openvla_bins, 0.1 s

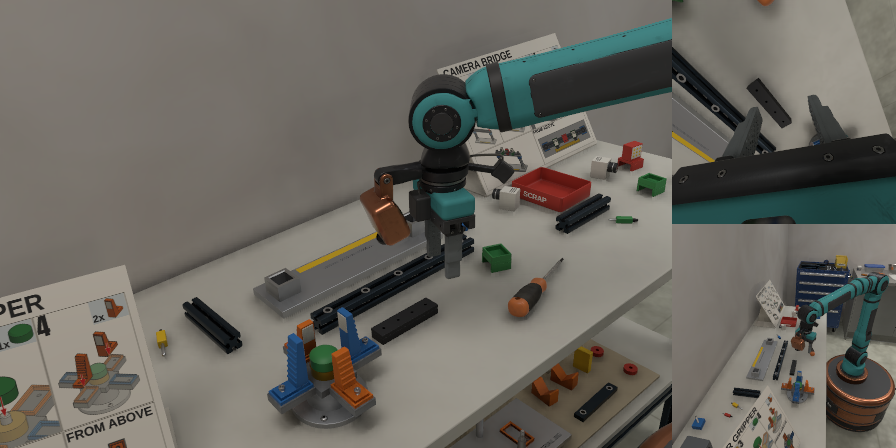R 158 51 907, 8 88 46, 26 43 -86, 56. Camera 620, -9 -88 -47

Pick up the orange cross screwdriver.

148 128 134 127 110 117 130
